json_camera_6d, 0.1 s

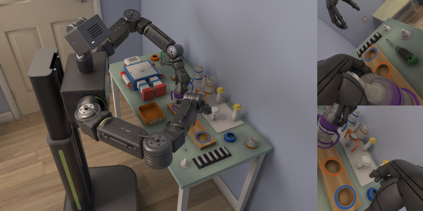R 179 54 1349, 0 74 67, 57 -55 61, 80, tips 13 -7 104, 18 85 105, 3 85 105, -11 86 102, -24 84 88. L 113 -83 1570, 0 74 67, -43 -61 67, 51, tips 13 -3 105, 20 -66 105, 5 -67 105, -9 -36 47, -18 -35 42. Base. Camera 1147, 0 -74 -67
{"right": {"position": [0.179, 0.054, 1.349], "rotation": [-0.825, -0.382, 0.418, 0.566, -0.553, 0.612], "gripper": 0.080, "thumb": [0.013, -0.007, 0.104], "index": [0.018, 0.085, 0.105], "middle": [0.003, 0.085, 0.105], "ring": [-0.011, 0.086, 0.102], "little": [-0.024, 0.084, 0.088]}, "left": {"position": [0.113, -0.083, 1.570], "rotation": [-0.901, 0.290, -0.322, -0.433, -0.605, 0.668], "gripper": 0.051, "thumb": [0.013, -0.003, 0.105], "index": [0.020, -0.066, 0.105], "middle": [0.005, -0.067, 0.105], "ring": [-0.009, -0.036, 0.047], "little": [-0.018, -0.035, 0.042]}, "base": [0.000, 0.000, 0.000]}

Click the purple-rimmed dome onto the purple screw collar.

{"right": {"position": [0.179, 0.054, 1.350], "rotation": [-0.825, -0.382, 0.418, 0.566, -0.553, 0.611], "gripper": 0.080, "thumb": [0.013, -0.007, 0.104], "index": [0.018, 0.085, 0.106], "middle": [0.003, 0.085, 0.105], "ring": [-0.011, 0.086, 0.102], "little": [-0.023, 0.085, 0.088]}, "left": {"position": [0.113, -0.078, 1.574], "rotation": [-0.901, 0.290, -0.322, -0.433, -0.605, 0.668], "gripper": 0.037, "thumb": [0.013, -0.005, 0.105], "index": [0.020, -0.066, 0.105], "middle": [0.005, -0.066, 0.105], "ring": [-0.009, -0.035, 0.047], "little": [-0.018, -0.035, 0.042]}, "base": [0.000, 0.000, 0.000]}
